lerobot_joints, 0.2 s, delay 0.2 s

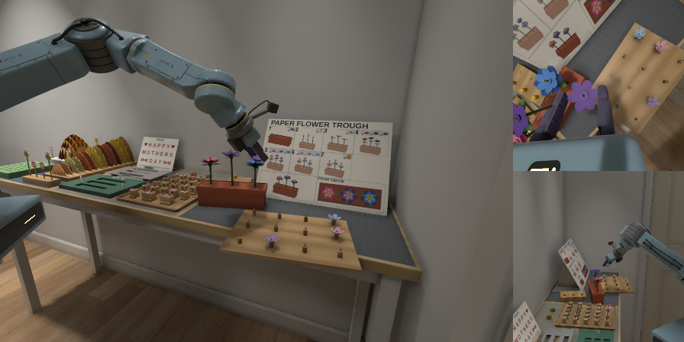R joints -30 58 -61 88 -69 -57 -63, 752 -5 964, 63 13 -77, 21 -98 1, 46. Torso joints 508. Camera 538 -556 1084, 33 91 -26, 94 -34 2
{"j1.pos": -30.4, "j2.pos": 57.8, "j3.pos": -60.7, "j4.pos": 88.4, "j5.pos": -68.5, "j6.pos": -57.0, "j7.pos": -62.6, "grip.pos": 64, "t1.pos": 508.1}

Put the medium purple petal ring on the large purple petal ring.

{"j1.pos": -41.7, "j2.pos": 51.0, "j3.pos": -63.8, "j4.pos": 99.6, "j5.pos": -68.6, "j6.pos": -58.4, "j7.pos": -69.1, "grip.pos": 64, "t1.pos": 508.1}
